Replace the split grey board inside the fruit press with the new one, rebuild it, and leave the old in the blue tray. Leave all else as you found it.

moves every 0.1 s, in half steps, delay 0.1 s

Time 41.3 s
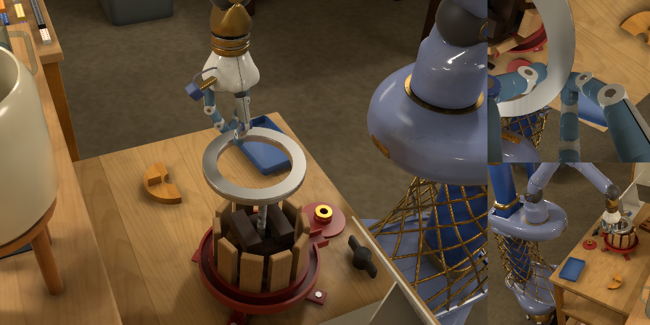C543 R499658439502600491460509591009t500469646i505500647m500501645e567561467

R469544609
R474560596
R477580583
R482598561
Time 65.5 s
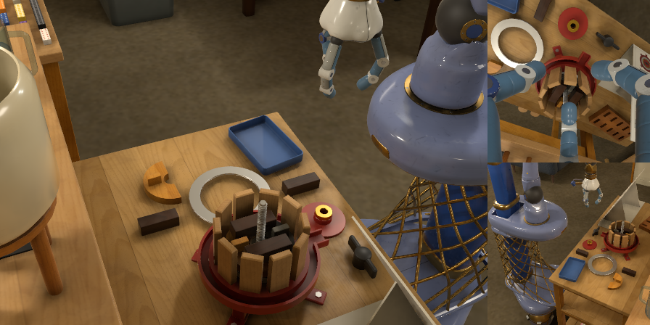C543 R544632437500600500540500408051t500466647i529517646m471517647e606547484

hold
Re497500508
hold
R500500500
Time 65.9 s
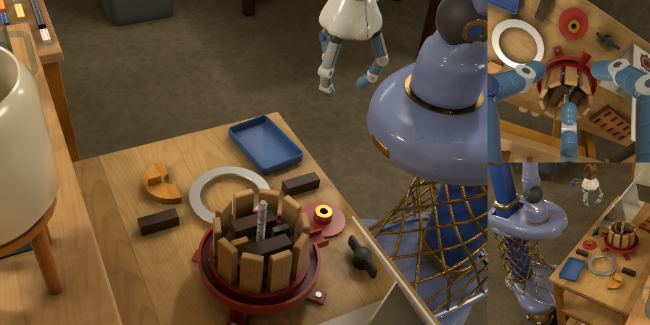C543 R544632438500600500540500408051t500466647i529517646m471517647e606547485

Re495498509
R498500501
R498502501
hold
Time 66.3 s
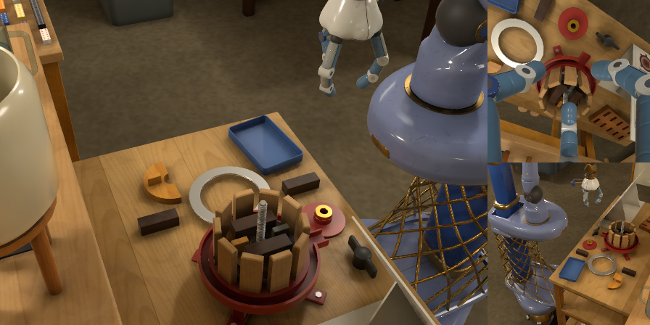C543 R544632438500600500540500408051t500466647i529517646m471517647e605546486

hold
R501500502
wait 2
R483518486503500501500t500499500i501501500m499500500
R463536468506500504500t500494500i505503500m494503500
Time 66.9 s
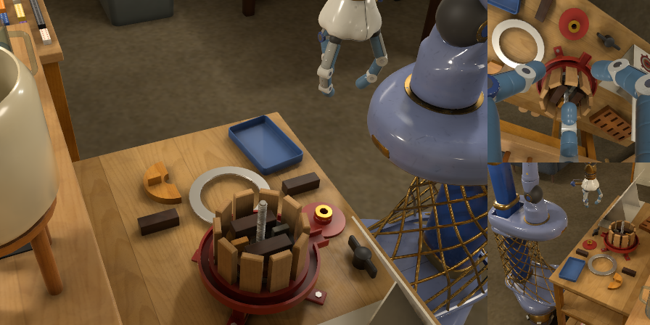C543 R543632438500600500540500408051t500466647i529517646m471517647e605546486

R443554452517500508500t500488500i510506500m489506500
R429568442528500513500t500484500i514508500m486508500
R424576436534500515500t500485500i514508500m486508500
R423576434534500517500
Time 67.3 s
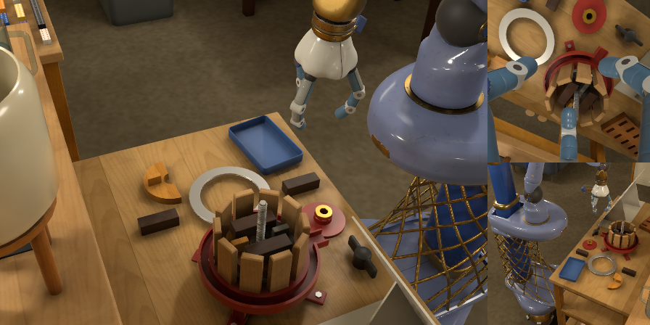C543 R532644429495599513539514409073t500455647i538522647m462522647e587551474

R423576434535500519500
R428574439531498519500
R440560451519498513500
R458540466508500507500
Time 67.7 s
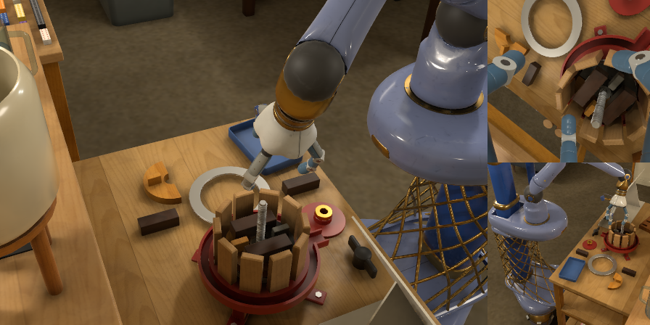C543 R515660415485591538536541417093t500445647i547527647m453527647e567568451

R477520484
hold
hold
R500498500
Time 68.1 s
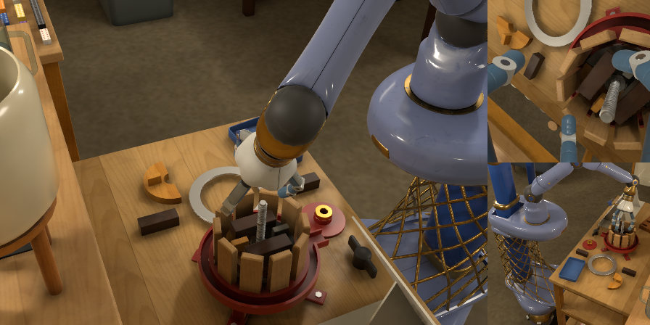C543 R509666411482589542535545418093t500445647i547527647m453527647e563576445

hold
R500500500
R500512500
R501536497502498499500
R501548497
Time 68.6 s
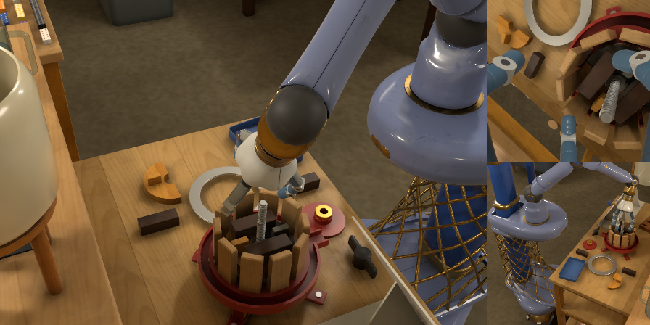C543 R509667411482589541535545418093t500445647i547527647m453527647e563576444

R502544499
R501534502
R501526502
R500522500
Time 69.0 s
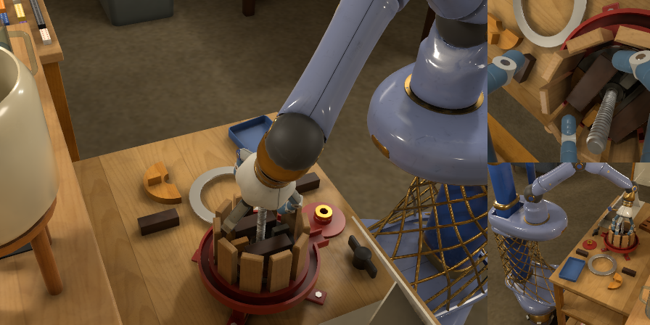C543 R509676411482589542536546419093t500445647i547527647m453527647e561580442

R500522500
R500516500
R500506500
hold
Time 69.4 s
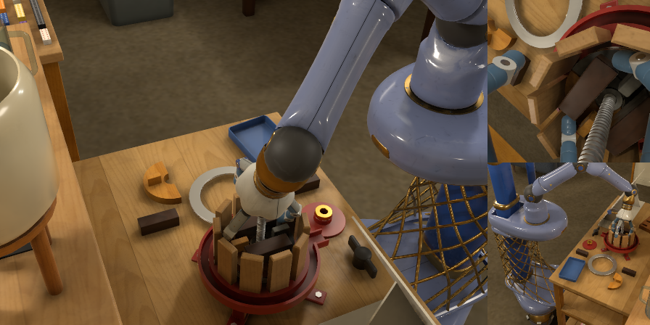C543 R509681411482589542536546419093t500445647i547527647m453527647e560582440

hold
Ri497498500m504498500
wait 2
Ri498499500
Ri496499500m503498499
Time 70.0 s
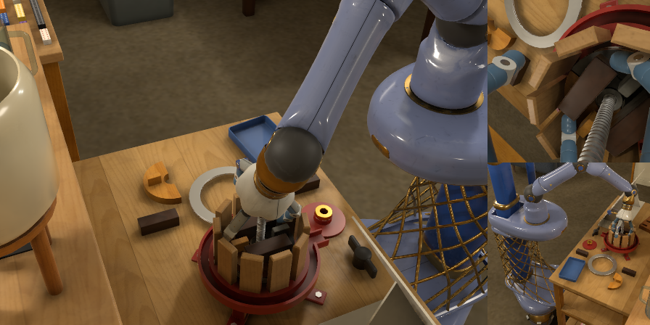C543 R509681411482589542536546419090t500445647i546526647m455526647e560582440

Ri495499500
Ri493499500m503498499
Ri493499500m504499499
Ri493499499m505500499
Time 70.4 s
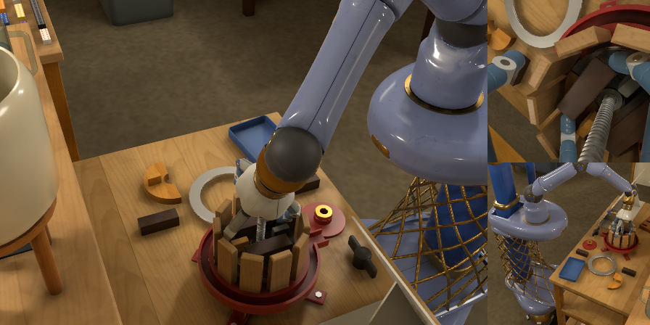C543 R509681411482589542536546419089t500445647i544525647m455525646e560582440

Rm506501500
hold
hold
R500484500
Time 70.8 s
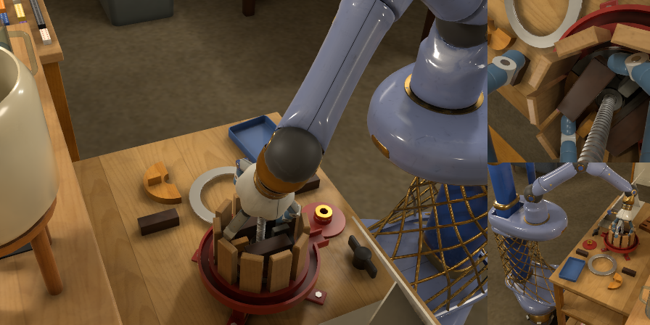C543 R509681411482589542536546419089t500445647i543525646m455526646e560582440

R500468500
R500452500
R498440501
R498416505
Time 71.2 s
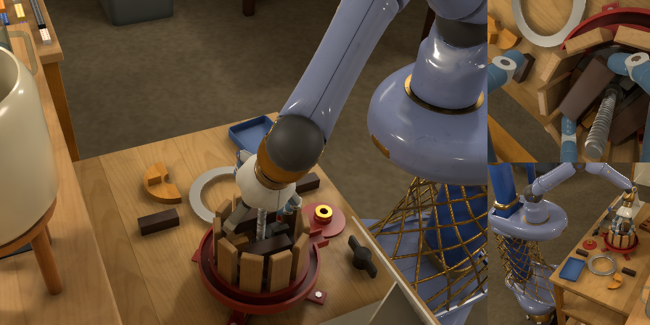C543 R509675411482589542536546419089t500445647i543525646m455526646e561579442

R496402515500506500500
R484426551500526500500
R470466589500552500500
R461500606500578500500
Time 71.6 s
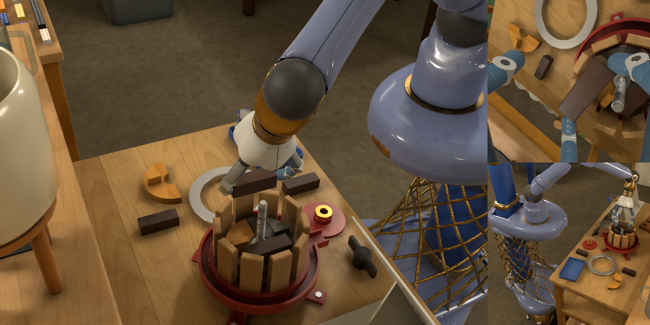C543 R508657416485589543529545416089t500445647i543525646m455526646e564572448

R462518608502594499500
R462526608502602499500
R462526610500606500500
R463526612500606500500
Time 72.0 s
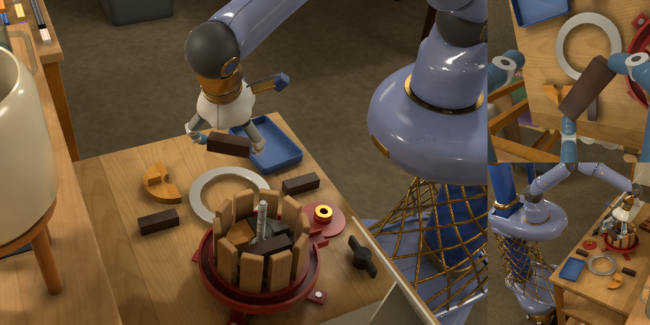C543 R500659439515589543469546416089t500445647i543525646m455526646e554577455

R465530611500604500500
R468538607500604500500
R471550604500604500500
R474568591501600502500
